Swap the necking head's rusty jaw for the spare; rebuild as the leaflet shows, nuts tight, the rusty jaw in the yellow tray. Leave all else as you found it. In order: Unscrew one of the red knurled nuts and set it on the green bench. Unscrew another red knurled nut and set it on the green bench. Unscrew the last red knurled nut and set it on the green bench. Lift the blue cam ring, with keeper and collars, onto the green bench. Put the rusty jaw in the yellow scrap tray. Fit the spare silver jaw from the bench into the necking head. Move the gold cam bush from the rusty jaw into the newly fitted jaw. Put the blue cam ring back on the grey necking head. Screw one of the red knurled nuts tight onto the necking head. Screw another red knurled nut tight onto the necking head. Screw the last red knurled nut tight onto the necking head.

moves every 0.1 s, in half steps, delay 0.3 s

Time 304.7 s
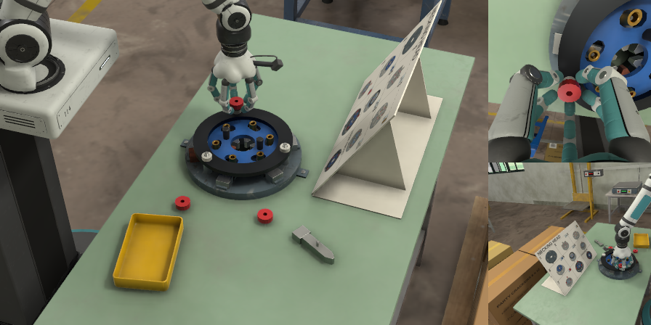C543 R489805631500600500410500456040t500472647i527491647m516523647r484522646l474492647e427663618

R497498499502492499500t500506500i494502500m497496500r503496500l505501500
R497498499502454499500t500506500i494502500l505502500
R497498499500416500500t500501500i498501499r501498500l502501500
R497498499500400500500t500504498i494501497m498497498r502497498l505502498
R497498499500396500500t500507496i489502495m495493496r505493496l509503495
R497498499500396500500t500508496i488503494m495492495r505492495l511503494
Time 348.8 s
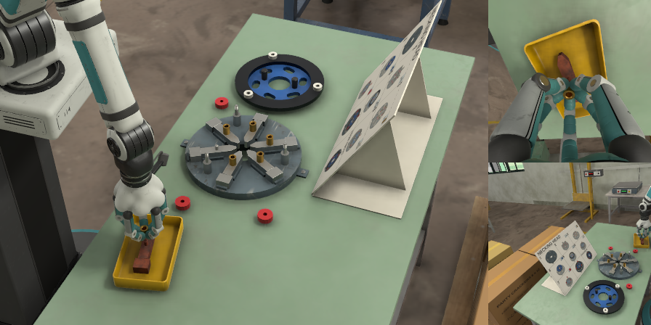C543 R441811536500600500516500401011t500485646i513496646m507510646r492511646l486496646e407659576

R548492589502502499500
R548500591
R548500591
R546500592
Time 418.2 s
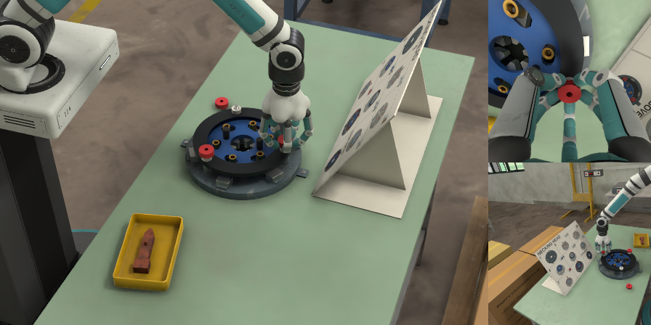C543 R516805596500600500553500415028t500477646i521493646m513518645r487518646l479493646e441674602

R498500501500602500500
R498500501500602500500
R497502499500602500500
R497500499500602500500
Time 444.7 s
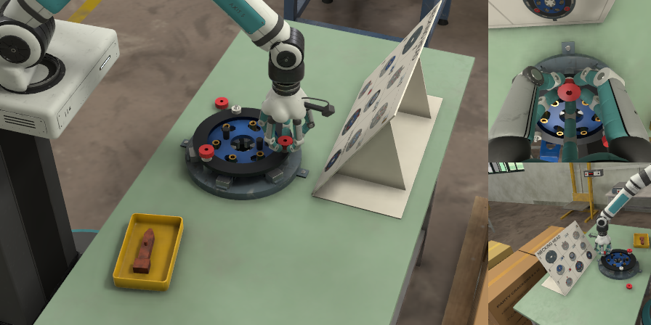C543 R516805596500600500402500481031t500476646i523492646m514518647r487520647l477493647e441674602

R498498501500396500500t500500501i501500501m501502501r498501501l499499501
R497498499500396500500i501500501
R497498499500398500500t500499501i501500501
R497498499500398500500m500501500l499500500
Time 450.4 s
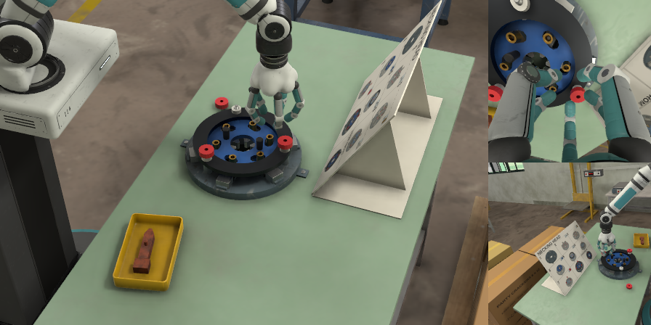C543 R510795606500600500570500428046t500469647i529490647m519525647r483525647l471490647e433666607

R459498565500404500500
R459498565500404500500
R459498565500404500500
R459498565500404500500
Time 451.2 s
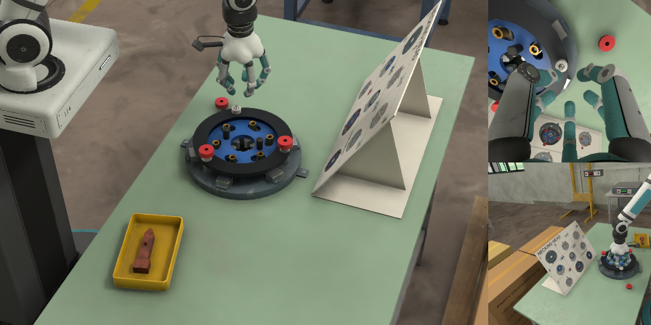C543 R492795638500600499571500571046t500469647i529490647m518525647r482525647l471490646e423660619

R467532552501404502500
R475548538501404502500
R484554522502404499500
R491550510502406499500
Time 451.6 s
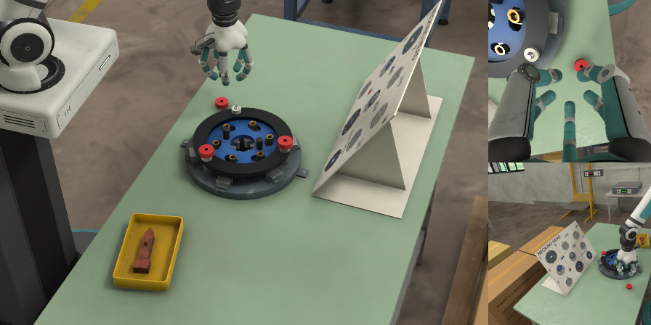C543 R483798652500600500504500600046t500469647i529490647m518525647r482525647l471490646e420660624

R496540501502406499500
R497530499502406499500
R497518499500436500500
R497504499499476498500
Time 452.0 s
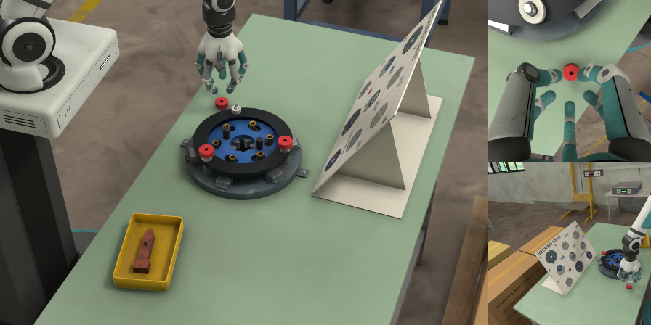C543 R481810656500600500436500577046t500469647i529490647m518525647r482525647l471490646e425664630

R497498499
R497498499500500500500
hold
hold
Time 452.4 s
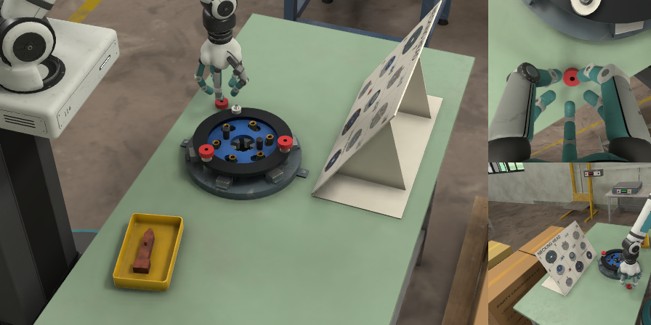C543 R481813656500600500412500548046t500469647i529490647m518525647r482525647l471490646e428667631

R495516498
R492540494
R492548494500498500500
R497542497
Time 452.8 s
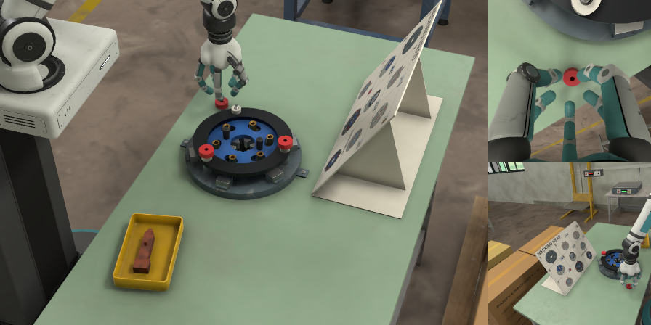C543 R481814656500600500412500548046t500469647i529490647m518525647r482525647l471490646e428667631

R497526499502498499500
hold
hold
hold
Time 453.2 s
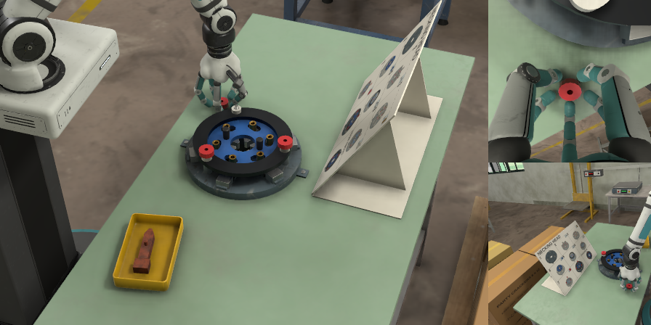C543 R480823656500600500412500547046t500469647i529490647m518525647r482525647l471490646e434672634

R499498498500502500500t500501500i499501500m499499500r501499500l501500500
Rt500504500i496502500m497496500r503496500l504501500
R497498499500502500500t500508500i493503500r505493500l507502500
R498498501500504500500t500505500i495501500m497496500r503496500l504502500
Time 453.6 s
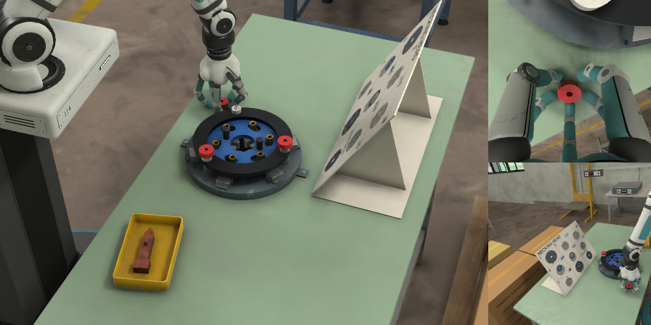C543 R480824656500600500411500546046t500469647i529490647m518525647r482525647l471490646e434673634

Rt500505500i495501500m497496500r503495500l505502500
R497494499t500504500i495501500m497496500r502496500l505502500
R497474499499494498500t500502499i496501499m498497499r502497499l503501499
R497450499499488498500t500505497i493503496m496494496r505494496l507502496
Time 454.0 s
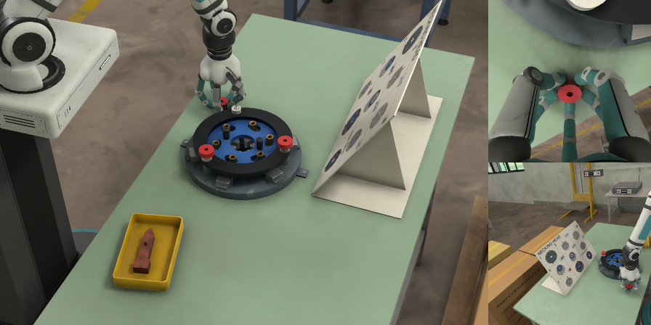C543 R480824656499600500413499548034t500476647i524492647m515521647r486520647l476492647e435673634

R497430497500482500500t500506497i491503495m495492495r506492495l508502495
R500416494500476500500t500506497
R506412481500476500500
R513420464500476500500t500506497i491504495m495493496r506492495l508503496
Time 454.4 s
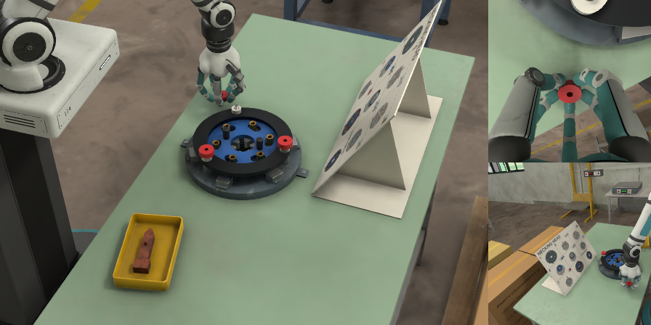C543 R480817656500600500410500543029t500477646i522493646m514519646r487518646l478493646e431669633

R522444440501476502500
R528468423499476503500l508502496
R530488420498476501500
R525500430499476498500
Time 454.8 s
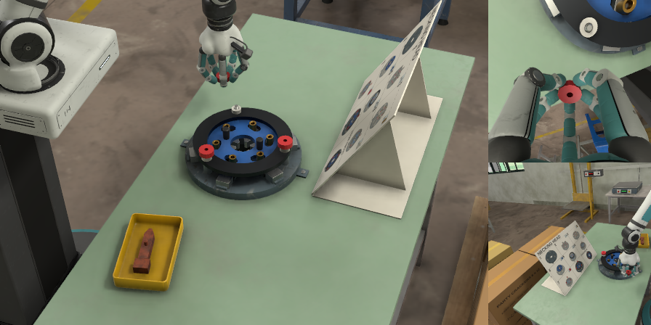C543 R482799650500600500403500525029t500478646i521493646m513518646r487518646l479493646e420660625

R517512452499476498500
R509522471500478500500
R502516489500486500500
hold
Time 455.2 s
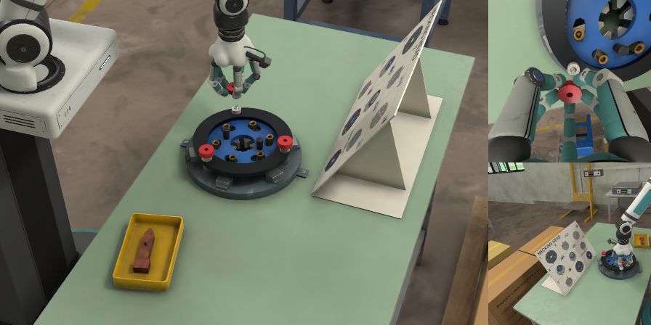C543 R488797634500600500400500507029t500478646i521493646m513518646r487518646l479493645e421659618

hold
R497510499
R497522499
R497522499499500498500
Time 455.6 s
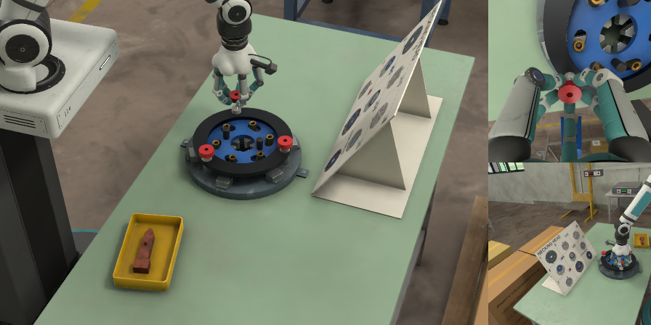C543 R489800632500600500400500498029t500478646i521493646m513518646r487518646l479493645e424661617

R497514499499506498500
R497506499500544500500
R497500499500584500500
R497498499500600500500
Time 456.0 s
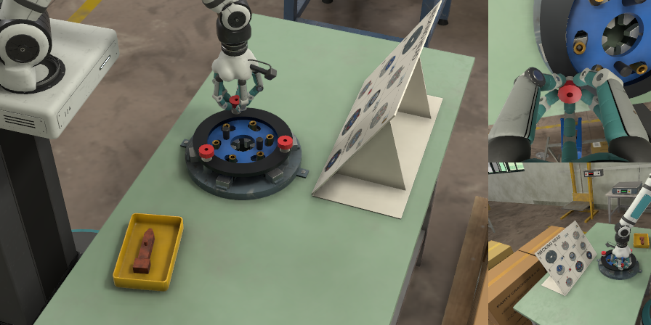C543 R489804631500600500400500498029t500478646i521493646m513518646r487518646l479493645e426662618

R497498499500602500500
R497498499500602500500
R497498499499602498500
R497498499499602498500
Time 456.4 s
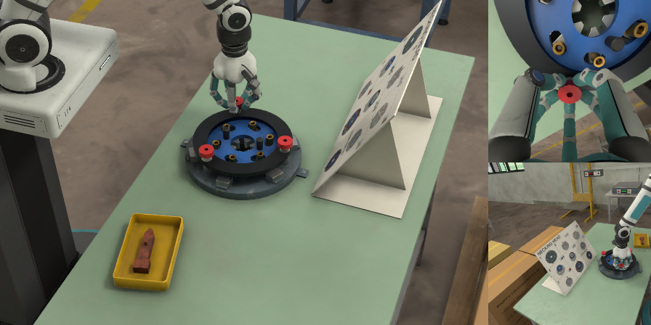C543 R489805632500600500418500557028t500478646i521493646m513518646r487518646l479493646e427663618

R497498499500602500500
R497498499500602500500
R497498499502602499500
R497498499502602499500
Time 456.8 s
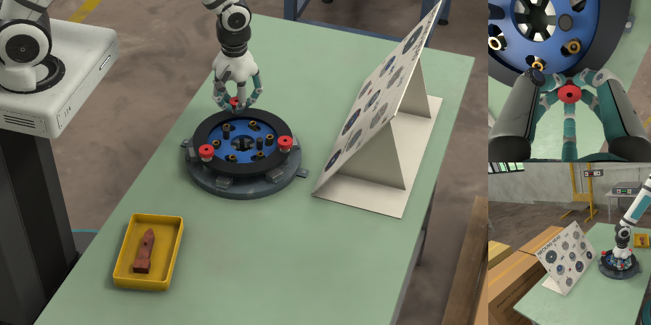C543 R489805632500600499472501596028t500478646i521493646m513518646r487518646l479493646e427663618

R497498499500602500500
R497500499500602500500
R497500499500604500500
R497498499500604500500
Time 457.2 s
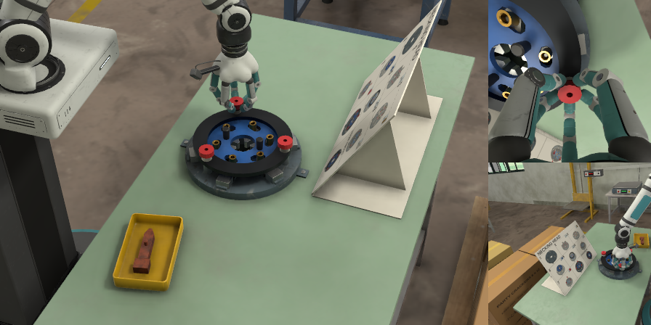C543 R489805632500600500548500587028t500478646i521493646m513518646r487518646l479493646e427663618

R497498499500602500500
R496498499500602500500
R497498499500602500500
R497500499500602500500
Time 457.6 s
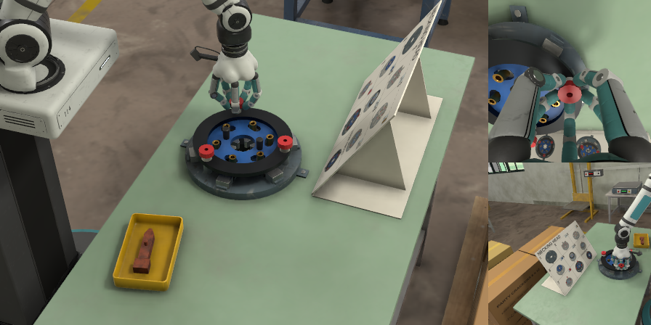C543 R489806631500600500596500527028t500478646i521493646m513518646r487518646l479493645e427663618

R497498499499602498500
R497498499499602498500
R497500499502604499500
R497498499502604499500
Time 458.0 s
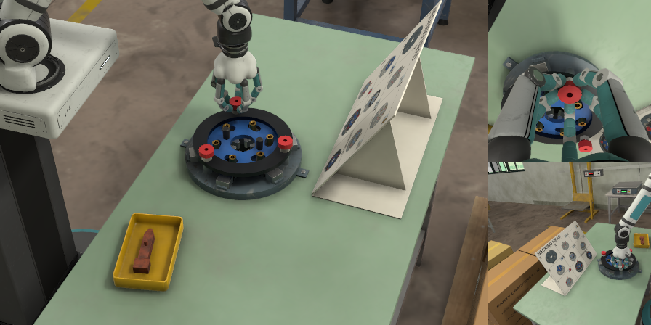C543 R489806631500600500582500443028t500478646i521493646m513518646r487518646l479493645e427663618

R497498499500602500500t500507497m496492496r505492496l508501497
R497500499500602500500
R497498499500602500500
R497498499500602500500
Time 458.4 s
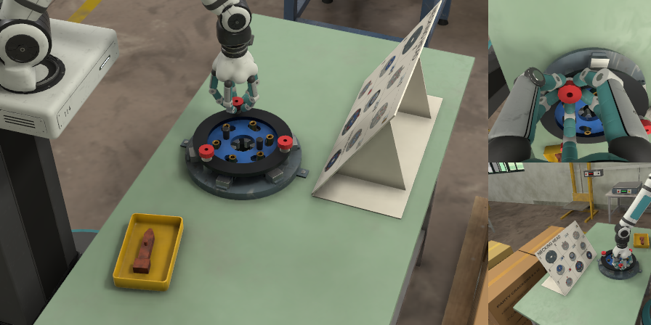C543 R489806631500600500517500401028t500478646i521493646m513518646r487518646l479493645e427663618

R497500499499602498500
R497500499499602498500
R497498499500596500500
R497498499500560500500
